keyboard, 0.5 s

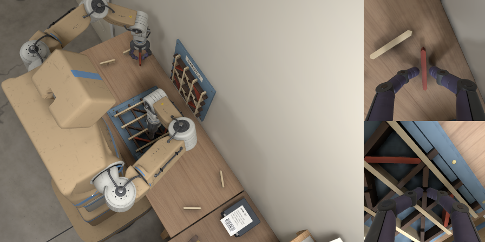R 31 1547 543, 0 100 -6, -21 -6 -98, 2, tips 0 -9 145, 0 9 146. L -45 1561 934, 0 100 0, 100 0 7, 15, tips 0 16 146, 0 -16 147. Base. Camera 2444, 10 93 36, 99 -10 0

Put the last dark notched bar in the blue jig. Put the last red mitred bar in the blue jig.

R> z8 thumb 0 -25 11 index 0 35 19 L> f1 x15 thumb 0 -7 0 index 0 10 -1
